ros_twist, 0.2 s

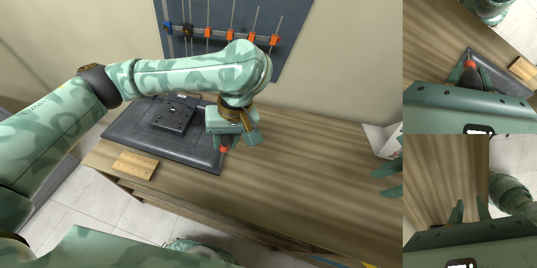R 355 -328 968, -1 1 -100, -100 0 1, 30. L 413 -3 923, -4 1 -100, -24 97 2, 35. Base. Head 11 53. Camera 183 14 1262, 59 12 -80, 20 -98 0

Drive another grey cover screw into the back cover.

right_twist: {linear: {x: 0.000, y: 0.000, z: 0.000}, angular: {x: 0.00, y: 0.00, z: 0.00}}
right_gripper: {position: 0.030}
left_twist: {linear: {x: 0.003, y: -0.001, z: 0.000}, angular: {x: 0.00, y: 0.02, z: -2.18}}
left_gripper: {position: 0.000}
cmd_vel: {linear: {x: 0.000, y: 0.000}, angular: {z: 0.00}}
head: {pan: 0.00, tilt: 0.00}
